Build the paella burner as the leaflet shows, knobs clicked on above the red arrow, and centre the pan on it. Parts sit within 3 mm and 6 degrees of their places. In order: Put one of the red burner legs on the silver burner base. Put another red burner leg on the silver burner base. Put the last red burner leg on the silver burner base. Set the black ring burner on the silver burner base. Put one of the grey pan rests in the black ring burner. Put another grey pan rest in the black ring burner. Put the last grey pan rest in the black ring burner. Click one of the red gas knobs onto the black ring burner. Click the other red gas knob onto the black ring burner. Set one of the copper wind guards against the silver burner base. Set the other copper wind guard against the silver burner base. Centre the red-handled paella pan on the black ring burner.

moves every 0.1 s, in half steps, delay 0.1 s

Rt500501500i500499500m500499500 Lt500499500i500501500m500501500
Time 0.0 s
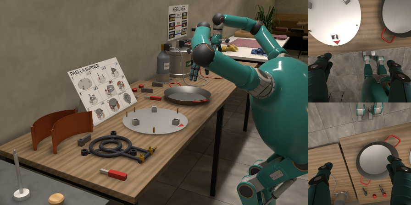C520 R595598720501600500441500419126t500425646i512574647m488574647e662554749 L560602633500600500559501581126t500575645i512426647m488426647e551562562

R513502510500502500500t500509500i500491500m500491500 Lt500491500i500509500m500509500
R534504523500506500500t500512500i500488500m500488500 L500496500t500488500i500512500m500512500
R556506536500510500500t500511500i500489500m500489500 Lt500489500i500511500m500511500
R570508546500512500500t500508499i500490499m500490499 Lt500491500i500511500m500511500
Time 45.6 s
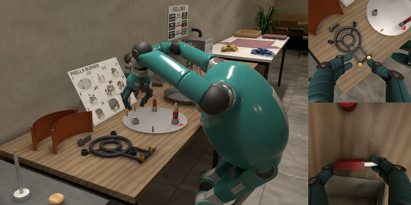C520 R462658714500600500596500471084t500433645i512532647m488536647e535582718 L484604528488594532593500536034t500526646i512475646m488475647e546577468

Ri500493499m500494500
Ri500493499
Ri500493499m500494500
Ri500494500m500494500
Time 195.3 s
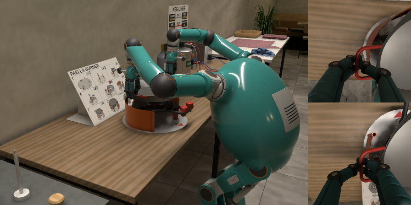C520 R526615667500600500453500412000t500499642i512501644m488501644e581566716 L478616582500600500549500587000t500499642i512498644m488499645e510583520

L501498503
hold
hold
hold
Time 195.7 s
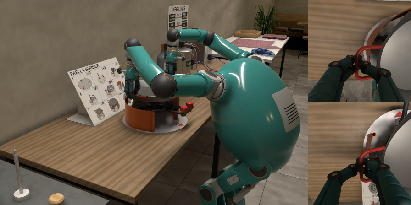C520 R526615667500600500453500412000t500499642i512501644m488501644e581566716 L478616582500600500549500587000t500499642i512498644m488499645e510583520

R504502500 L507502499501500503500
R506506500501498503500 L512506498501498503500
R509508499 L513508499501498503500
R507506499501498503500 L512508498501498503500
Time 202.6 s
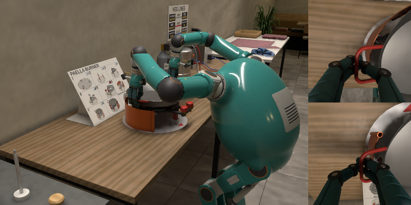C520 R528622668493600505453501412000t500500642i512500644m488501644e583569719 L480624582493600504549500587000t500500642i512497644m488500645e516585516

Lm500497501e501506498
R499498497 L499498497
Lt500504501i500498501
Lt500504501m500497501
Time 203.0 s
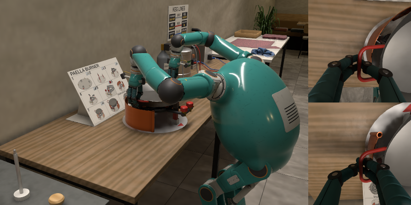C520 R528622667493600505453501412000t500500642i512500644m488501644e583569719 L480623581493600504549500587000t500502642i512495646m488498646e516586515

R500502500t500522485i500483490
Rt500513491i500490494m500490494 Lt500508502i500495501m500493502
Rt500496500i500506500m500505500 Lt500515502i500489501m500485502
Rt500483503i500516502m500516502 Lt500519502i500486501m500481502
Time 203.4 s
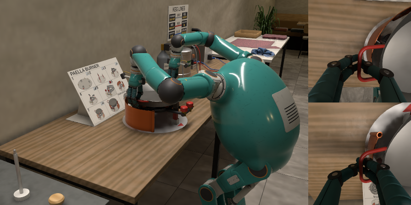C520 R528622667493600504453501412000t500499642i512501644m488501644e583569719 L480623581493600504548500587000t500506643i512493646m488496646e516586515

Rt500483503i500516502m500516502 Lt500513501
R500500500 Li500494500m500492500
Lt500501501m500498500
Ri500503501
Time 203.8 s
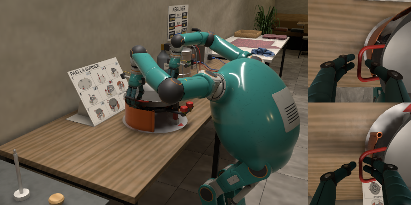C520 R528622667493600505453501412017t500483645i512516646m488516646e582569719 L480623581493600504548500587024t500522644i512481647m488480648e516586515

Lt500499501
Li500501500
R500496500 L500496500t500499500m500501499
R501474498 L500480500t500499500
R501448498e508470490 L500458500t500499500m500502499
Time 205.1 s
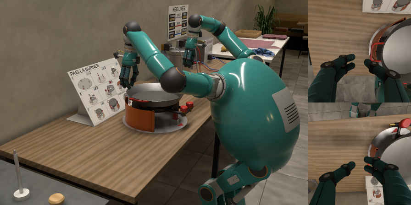C520 R551595666492600505454501411020t500481645i512518647m488518646e596553721 L474596568493600505548499588020t500519645i512482647m488482647e518576517

R545500497 L483498467e523486492
L494500489
R500502500
hold
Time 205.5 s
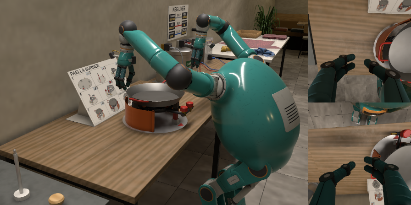C520 R560595665493600505454501411020t500481645i512518647m488518646e602552724 L471595562493600504548500587020t500519645i512482647m488482647e523573515

hold
hold
hold
hold
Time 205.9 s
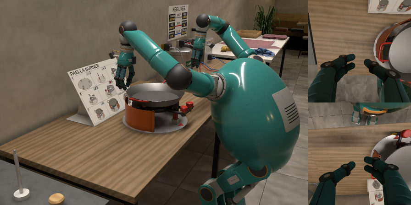C520 R560595665493600505454501411020t500481645i512518647m488518646e602552724 L471595562493600504548500587020t500519645i512482647m488482647e523573515

hold
hold
hold
hold
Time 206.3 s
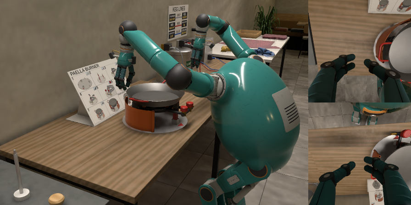C520 R560595665493600505454501411020t500481645i512518647m488518646e602552724 L471595562493600504548500588020t500519645i512482647m488482647e523573515

done
